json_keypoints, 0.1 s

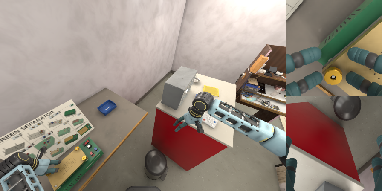R 418 -257 255, 0 0 -100, 0 100 0, 112, tips 19 -66 131, 19 66 131, -19 66 131, -19 -66 131. L 247 522 95, 10 1 -100, 16 -99 1, 29, tips 19 23 109, 19 -22 109, -19 -23 109, -19 23 109. Base. Head 0 43. Camera 135 0 776, 73 0 -68, 0 -100 0
{"right": {"points": [418.3, -256.9, 375.0, 418.5, -322.9, 255.1, 418.1, -191.2, 254.9], "thumb": [18.6, -65.9, 131.1], "index": [18.6, 65.8, 131.2], "middle": [-18.6, 65.8, 131.2], "ring": [-18.6, -65.8, 131.2]}, "left": {"points": [235.2, 521.0, 214.8, 250.9, 497.9, 95.6, 243.2, 546.1, 95.3], "thumb": [18.6, 22.7, 109.2], "index": [18.6, -22.3, 109.0], "middle": [-18.6, -23.0, 108.8], "ring": [-18.6, 23.1, 109.2]}, "base": [0.0, 0.0, 0.000], "head": [0.000, 0.751]}

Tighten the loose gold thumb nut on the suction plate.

{"right": {"points": [418.2, -256.9, 375.0, 418.4, -322.8, 255.1, 418.1, -191.1, 254.9], "thumb": [18.6, -65.8, 131.2], "index": [18.6, 65.7, 131.2], "middle": [-18.6, 65.7, 131.2], "ring": [-18.6, -65.7, 131.2]}, "left": {"points": [234.3, 524.0, 214.6, 259.2, 515.6, 95.0, 224.1, 549.6, 95.2], "thumb": [18.6, 22.8, 109.3], "index": [18.6, -22.2, 109.6], "middle": [-18.6, -22.8, 108.8], "ring": [-18.6, 22.4, 109.2]}}
